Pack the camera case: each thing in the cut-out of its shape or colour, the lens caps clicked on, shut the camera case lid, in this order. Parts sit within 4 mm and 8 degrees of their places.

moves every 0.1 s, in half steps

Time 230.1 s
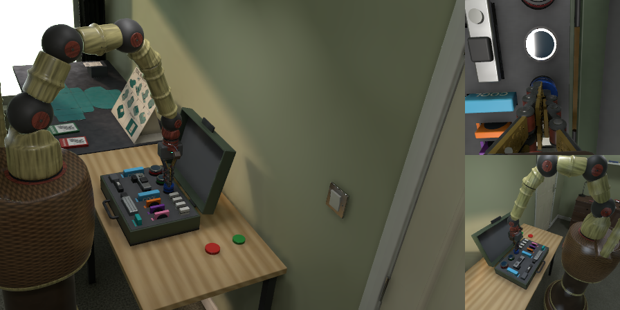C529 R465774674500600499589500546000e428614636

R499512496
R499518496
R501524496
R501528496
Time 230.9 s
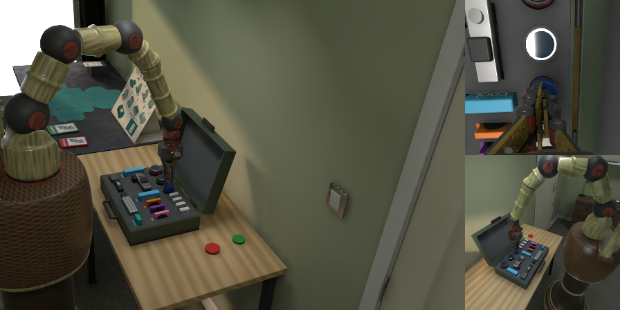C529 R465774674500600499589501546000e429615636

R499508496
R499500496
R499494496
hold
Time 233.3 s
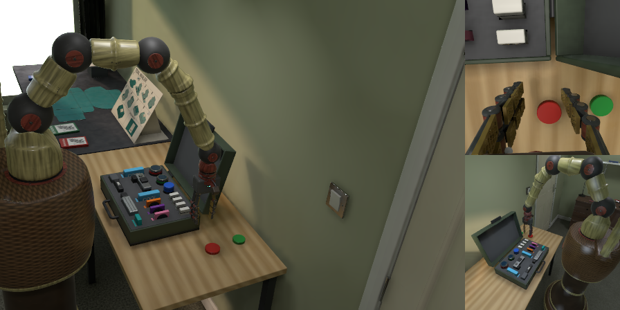C529 R503777623499600500589501546056e452617604

R613528499
R613530505
R611532504501500498500
R602532504
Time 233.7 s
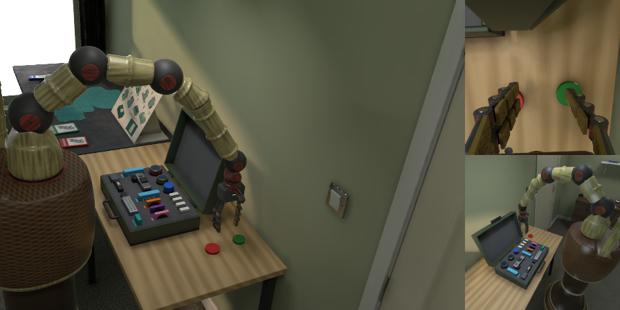C529 R529784623498600500589502546069e463633603

R592532504
R562530504
R530526504
R507512504
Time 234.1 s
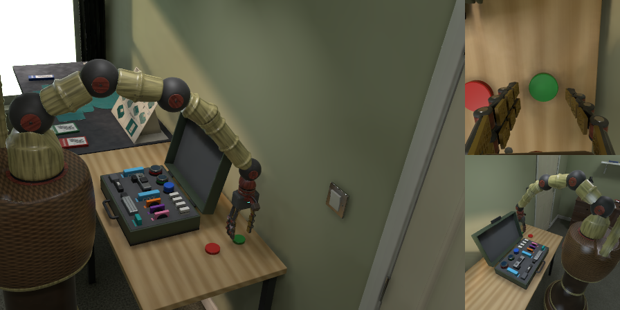C529 R540791623498600500589502546069e469646602

hold
R497496501
hold
hold
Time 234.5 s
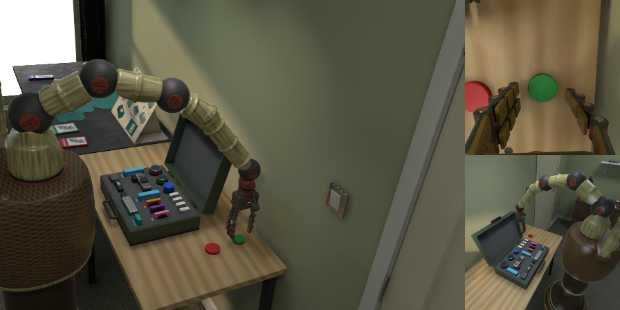C529 R540791623499600500589501546069e469647602

hold
hold
R495494502
R494494504
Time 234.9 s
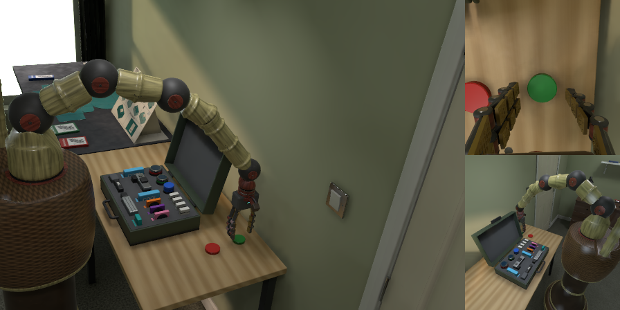C529 R540791624499600500589501546069e469647602

hold
R496496501
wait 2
R496514499
R497528497498498499473
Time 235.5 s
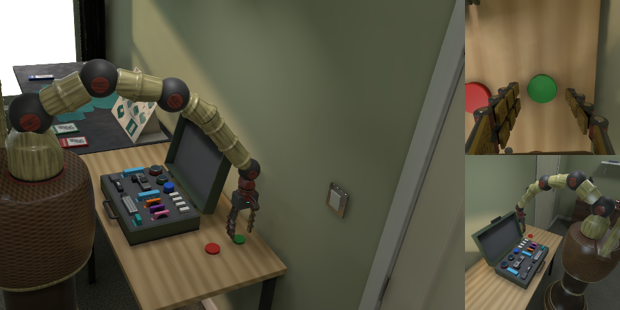C529 R540792624499600500589501546069e469647602

R494536498
R499524502501500498500
R497512501
hold
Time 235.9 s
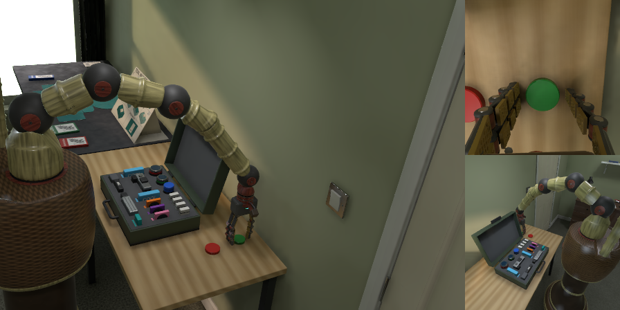C529 R540798624499600499588501547066e469653603

hold
hold
hold
hold
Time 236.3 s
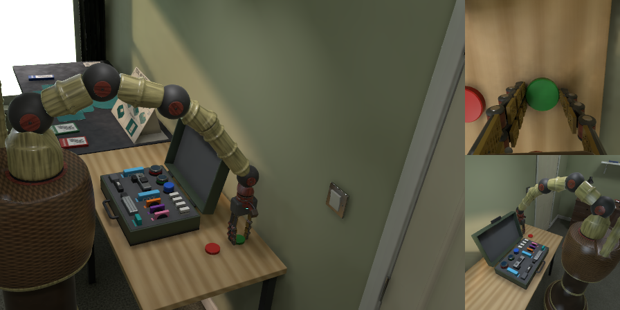C529 R540798623499600500588501547050e469653603

R498496499500500500492
hold
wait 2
R489484501
R477470500
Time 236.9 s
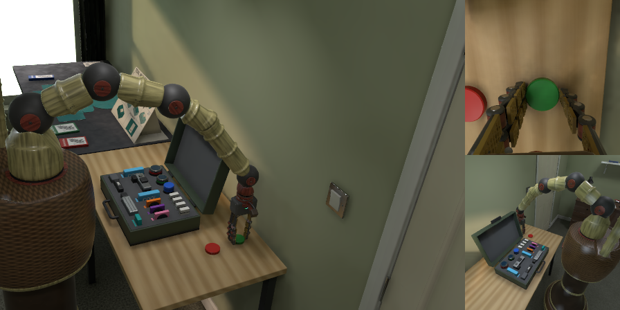C529 R539797623499600500588501547049e469652602

R451454500
R424448499
R405446499
R397446498
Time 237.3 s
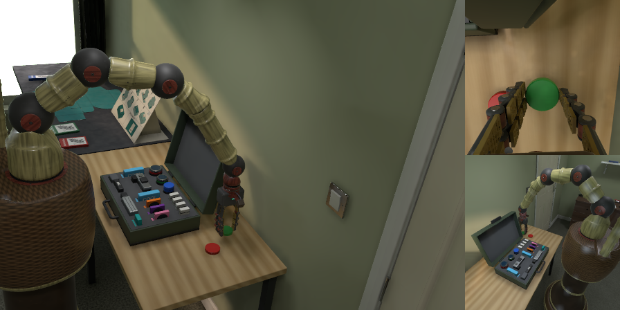C529 R524787623500600500588500547049e463636603

R394448500
R394448501
R394452508
R394454514
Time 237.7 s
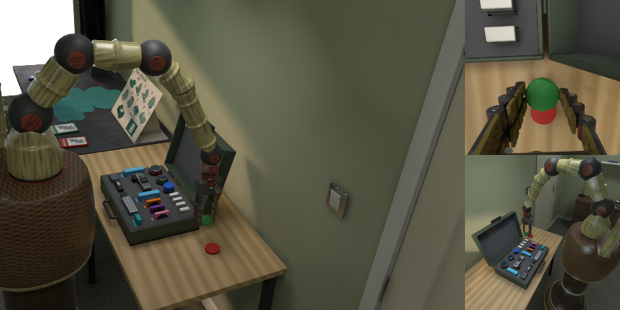C529 R506778624500600500588500547049e453619604

R395456527
R400460539
R406468557
R415474570
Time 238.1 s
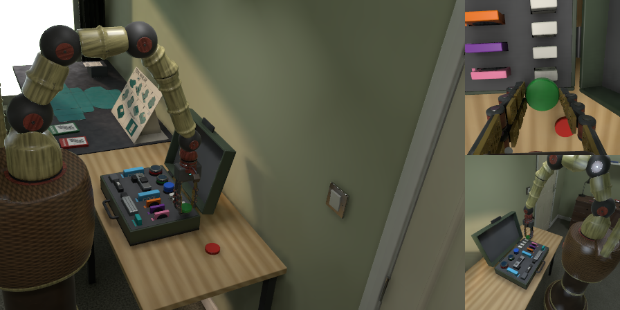C529 R486771632500600500588500547049e442608610

R426482585
R438490595
R447496600
R452498604
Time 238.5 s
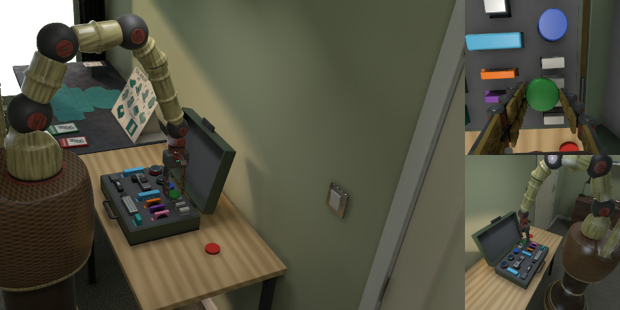C529 R471769652500600499588501547049e433606621

R453498605
R455498605
R456498603
R458498604
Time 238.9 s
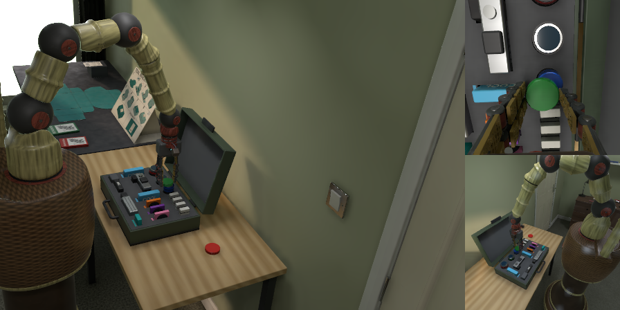C529 R462769674500600499588501547049e426609633

R461500601
R467504590
R477510562
R488514534
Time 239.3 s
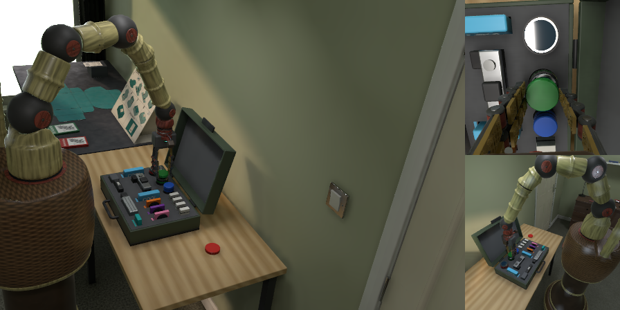C529 R456771690500600499588501547049e421613643

R494512511
hold
hold
hold
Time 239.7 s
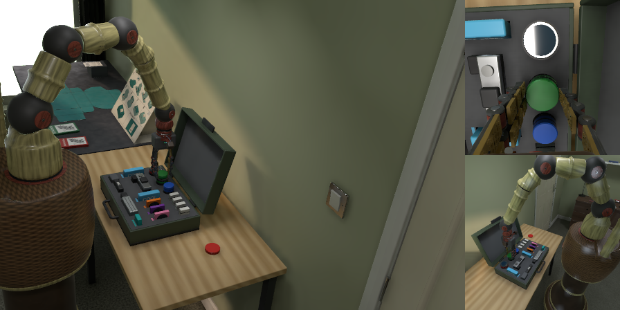C529 R456772691499600500588501547049e421615644

hold
R501496498
hold
R504496495
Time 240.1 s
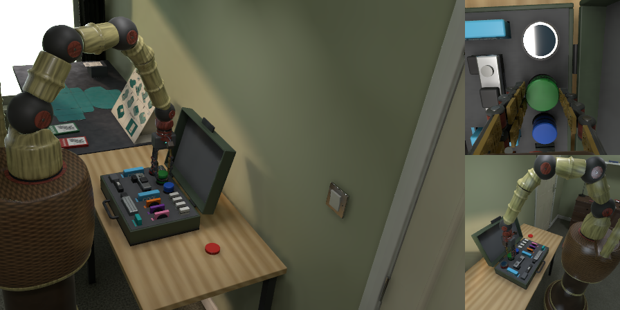C529 R456772691499600499588501547049e421615644

hold
R502496494
hold
hold
hold
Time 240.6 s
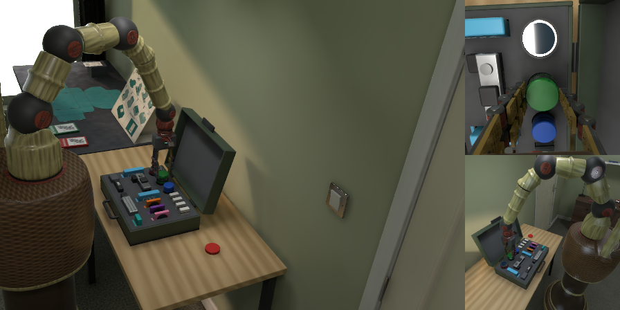C529 R457772691499600499588501547049e422615644

R499502497500500500490
R499506497
R499510497
R499510497
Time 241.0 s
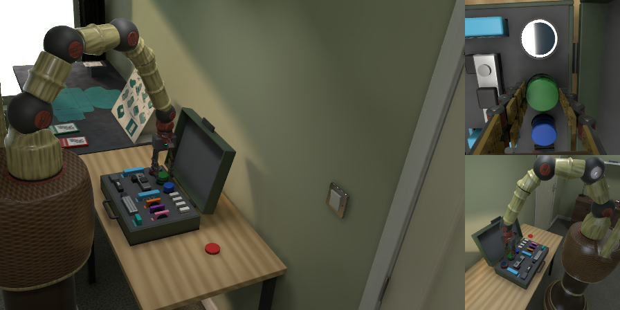C529 R457774691499600499588501547049e422616644

R499510497
R499508497
R499508497
R499514497
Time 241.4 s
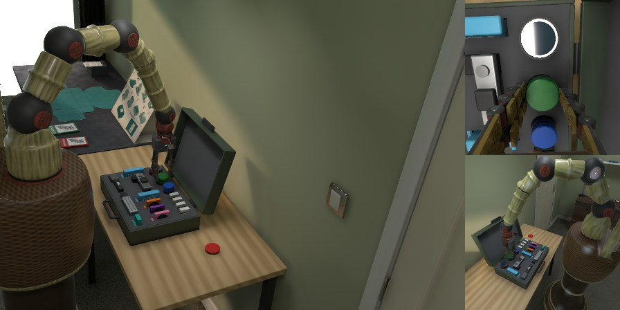C529 R456775691500600499588501547049e422617645

R499518497
R499520497
R499518497
hold
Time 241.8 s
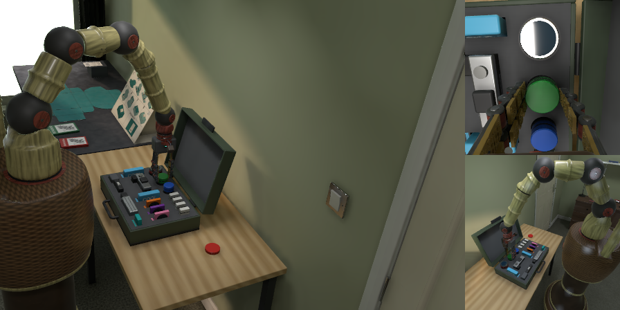C529 R456777691500600499588501547049e423619646

hold
R499506496
R499500496502500501510
R499496496
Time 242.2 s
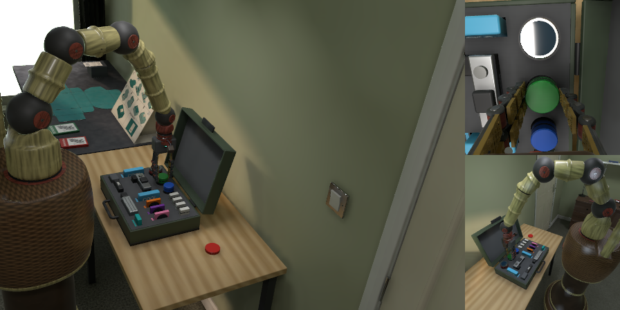C529 R456777691500600500588501547049e423619645

R499494496500500500500
hold
hold
hold
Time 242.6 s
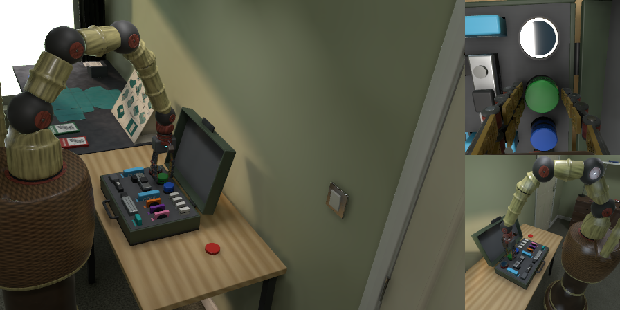C529 R457777691500600499588501547057e423618645

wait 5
R499496497
hold
R497496497
hold
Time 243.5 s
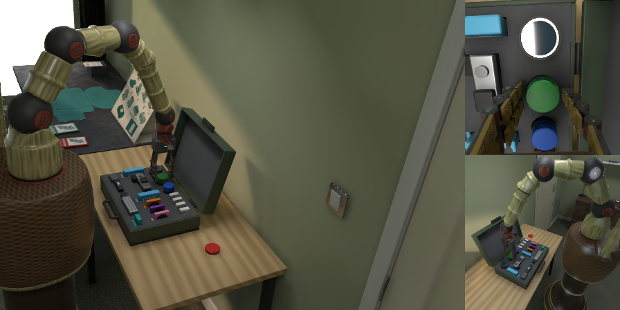C529 R456776691500600499588501547059e422618645

hold
hold
R501480496
R503466492500500500516
R511464474
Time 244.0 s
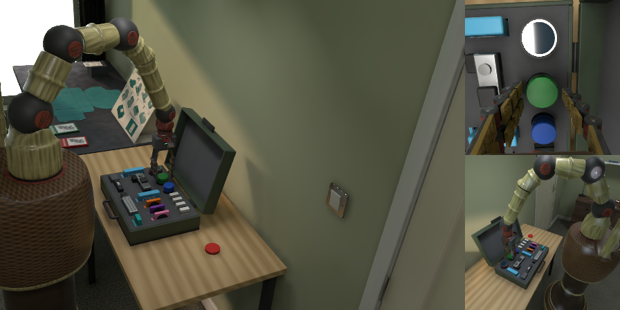C529 R457772690500600499588500547059e422615644

R518480447
R533490423
R541496406
R548498398
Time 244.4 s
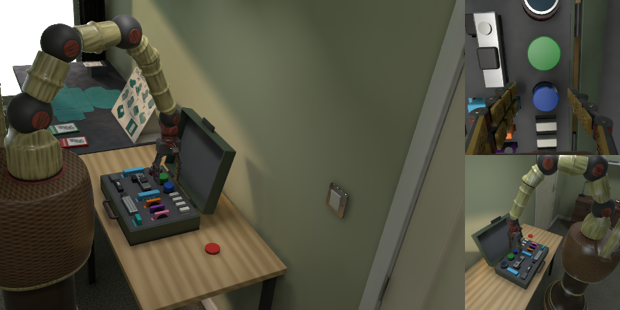C529 R464771674499600500588501547075e426611636

R547500395
R548500398
R547498400
R548496398
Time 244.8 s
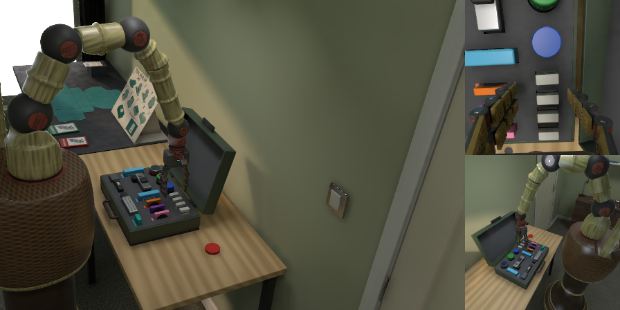C529 R473771654499600500588501547075e434609625

R550496399
R552500397
R555504401
R560510404
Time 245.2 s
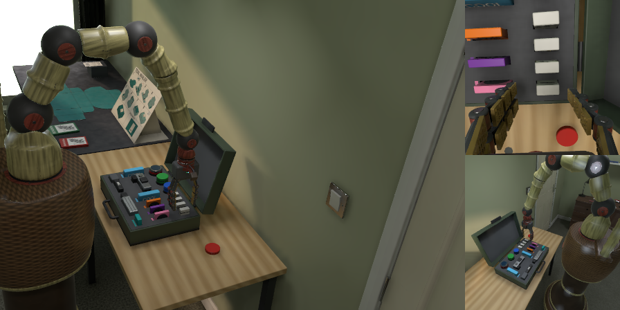C529 R484772634499600500588501547075e441609613

R565516410
R568524418
R573530424
R578538434
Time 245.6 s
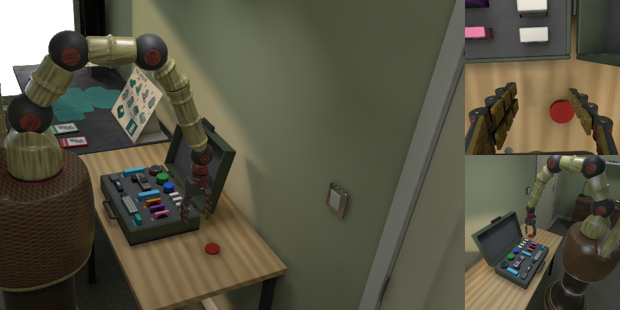C529 R498778617498600500588501547075e451614602

R580544441
R575546448
R566546455
R546538471
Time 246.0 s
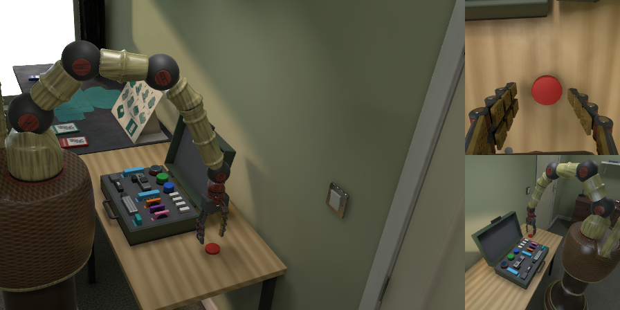C529 R513788607498600500588502547075e460626595

R520532486
R505516498
hold
hold
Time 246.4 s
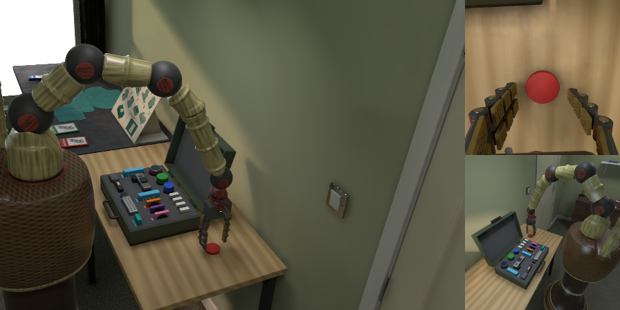C529 R515791606499600500588501547075e462631594

hold
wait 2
R497496501
R496496505
hold
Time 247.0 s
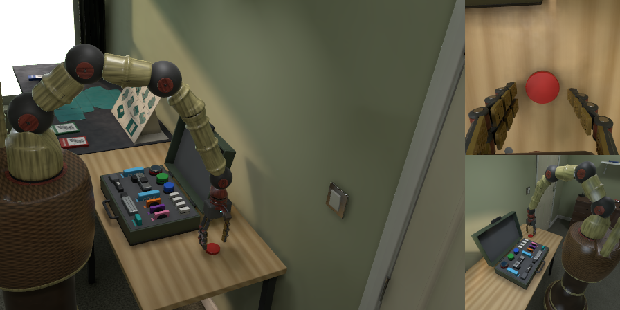C529 R515791606499600500588501547075e462631594

hold
hold
R496512501
R496528501499500497474
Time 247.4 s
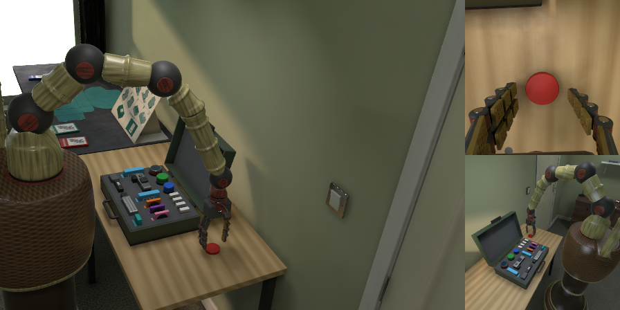C529 R515791607499600500588501547075e462632595

R494534500
R497526501
R500512500
hold
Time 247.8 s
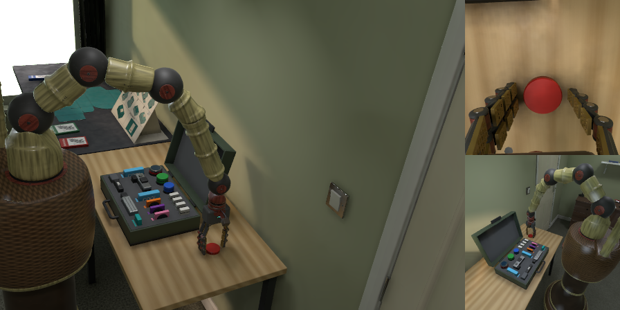C529 R515799607500600499588501547074e464637595

hold
hold
hold
hold
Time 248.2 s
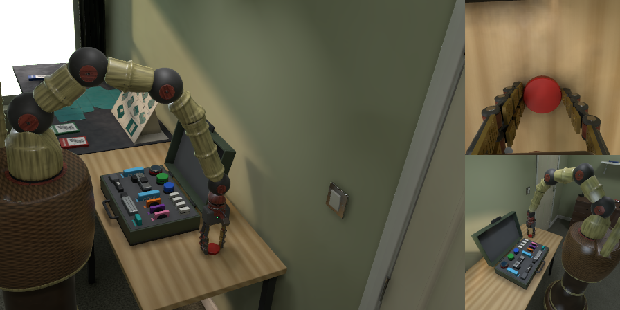C529 R515798607500600499588500547057e464637595

hold
R497474501500500500492
R496450501
R497416501500502500500
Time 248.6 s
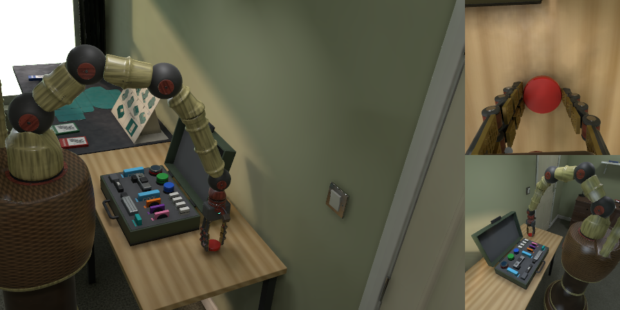C529 R515792607500600499588500547056e462633595

R492398504
R492384510500504500500
R486384516499504502500
R483388524499504502500
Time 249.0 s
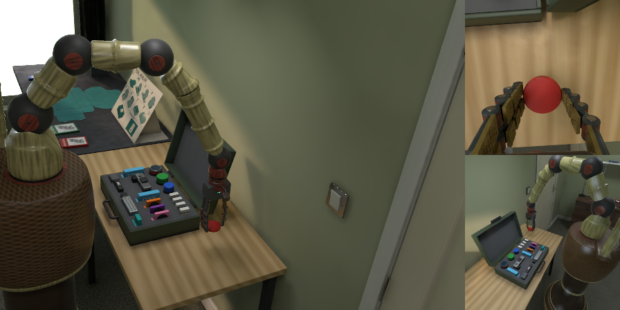C529 R513773608501600499589500545056e456616595

R478392533499504502500
R470398545501506503500
R460404554
R452414566499504502500
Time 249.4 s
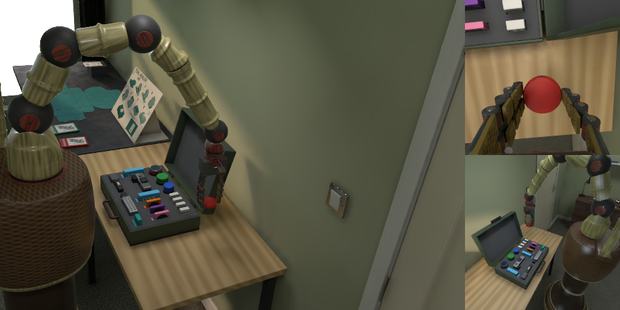C529 R508752617500600499591500542056e445600597

R449426575500506500500
R444440584500506500500
R440452587502506501500
R437464590501506503500
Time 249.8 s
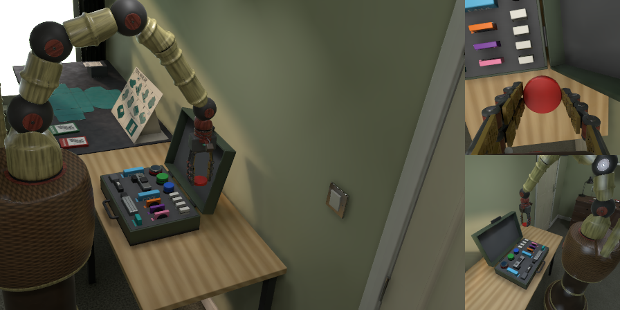C529 R496739635501600499593500538056e434590604

R435474592501506503500
R434484594501504503500
R436490594502506501500
R434496594502506501500
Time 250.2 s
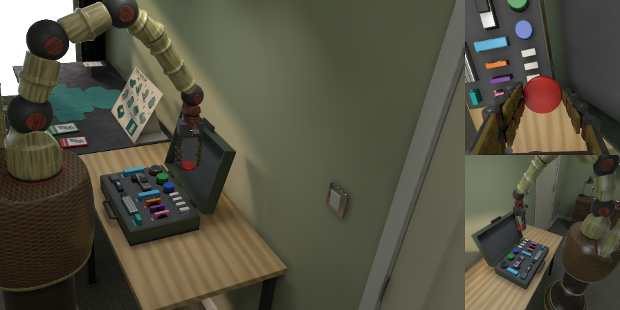C529 R485736652500600499594500534056e427588613

R434498594502506501500
R434500594
R436502592502506501500
R436508592502506501500e477526554
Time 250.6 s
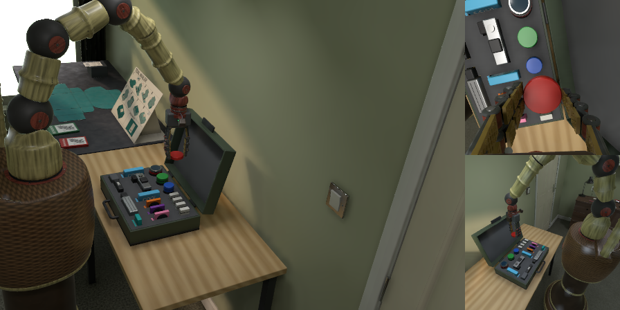C529 R470737674501600499595500530056e420589623

R436514592501506503500
R435522590501504503500
R440526589502504501500
R442542582502504501500
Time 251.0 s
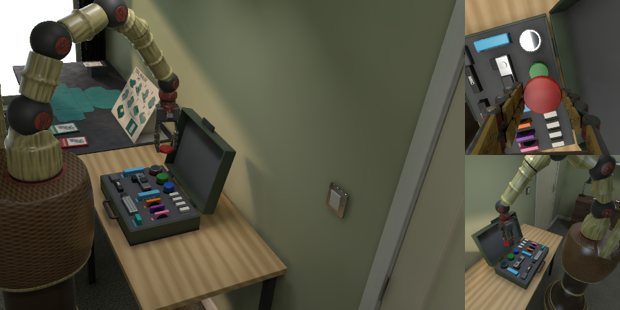C529 R457742693500600498596500527056e415594634

R446554577502504501500
R451570568502504501500
R460582556502504501500
R472592539504504501500
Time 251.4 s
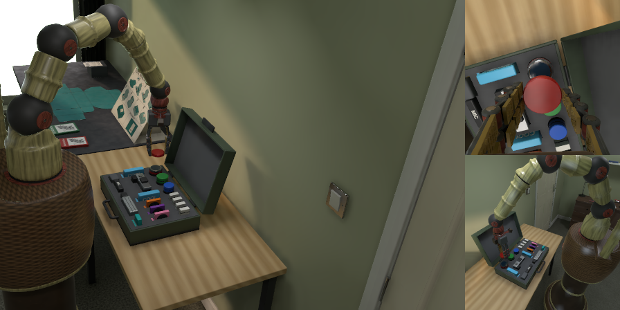C529 R448757707500600498597501524056e413606646

R483592524504504499500
R490576509
R496556501
R499528497
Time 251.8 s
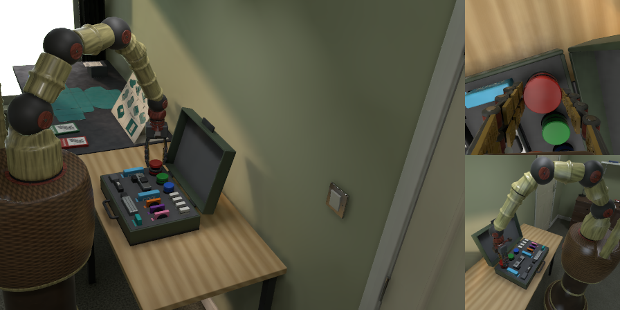C529 R446772709500600499597500523056e414618653

hold
hold
hold
hold
hold
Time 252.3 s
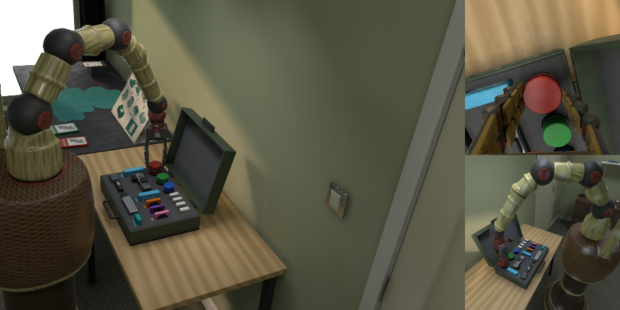C529 R446773709500600499597500523056e414619653

R501496496
R502496494
R502496494
hold
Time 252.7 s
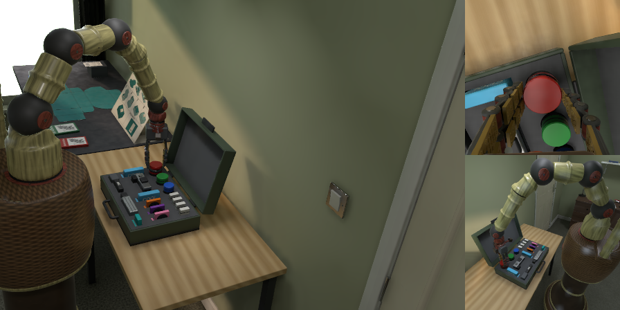C529 R447773709500600499597500523056e415619653

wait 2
R499500497500502500490
R499506497
R499510496
R501510496500500500500
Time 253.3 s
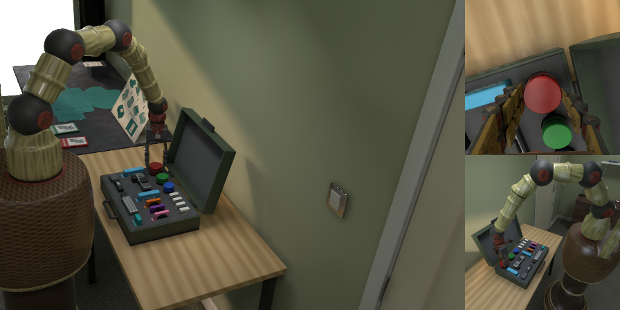C529 R447774709500600499598500522056e415620654

R501508498
R499508497
R499508497
R499512497
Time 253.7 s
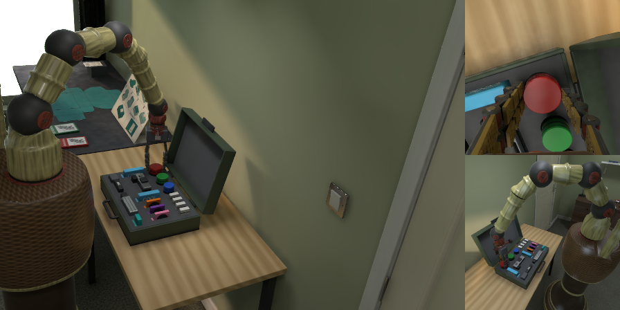C529 R447776709500600499598500522056e415622654

R499518497
R499522496
hold
hold
